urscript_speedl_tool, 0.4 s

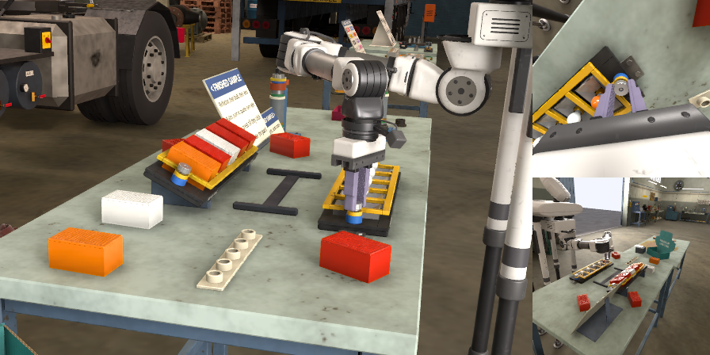R 179 371 1273, 0 100 0, -62 0 -79, 24. Base. Camera 427, 1 25 97, 100 -4 0

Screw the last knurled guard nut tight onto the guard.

speedl(in_tool([-0.001, 0.000, 0.001, 0.01, -0.01, 1.99]), a=5)
rq_move(218)
set_base([0.000, 0.000, 0.000])
